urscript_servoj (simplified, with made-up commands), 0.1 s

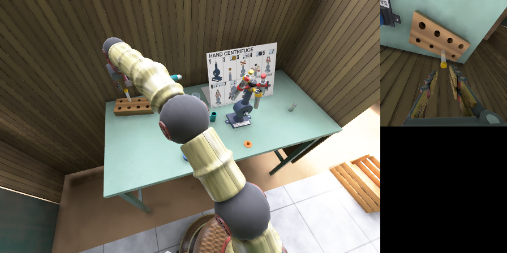R joints -50 41 11 47 -1 51 2, 617 692 171, 33 37 -87, -75 66 0, 34. Torso joints 55. Base. Camera 48 215 716, 57 12 -81, 22 -98 0
servoj([-0.8711, 0.7150, 0.1859, 0.8243, -0.0151, 0.8937, 0.0311])
rq_move(189)
set_torso([0.055])
set_base([0.000, 0.000, 0.0000])

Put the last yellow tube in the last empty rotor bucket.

servoj([-0.8712, 0.7286, 0.1892, 0.8193, -0.0152, 0.8825, 0.0315])
set_base([0.000, 0.000, -0.0001])
